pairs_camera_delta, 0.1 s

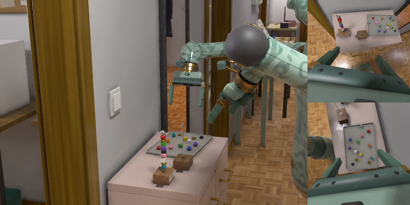R 123 0 1744, -14 97 -20, -95 -7 32, 110. L 208 36 1359, -41 71 58, 66 -21 72, 110. Camera 617, -2 -96 -26

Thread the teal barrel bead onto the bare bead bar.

R: position x=-7 y=+12 z=+10 rotation rx=+0.0 ry=+0.7 rz=+0.2 grip=-40 | L: position x=+0 y=+0 z=+0
